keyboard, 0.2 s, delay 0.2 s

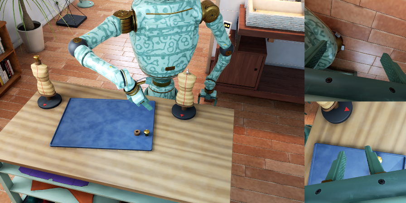R -19 868 997, 51 84 18, 29 3 -96, 39. L 411 1400 1615, 0 100 0, 98 0 -21, 110. Base. Camera 1862, 0 65 76, 100 0 0

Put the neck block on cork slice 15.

R> a16 f33 s15 q4 l1
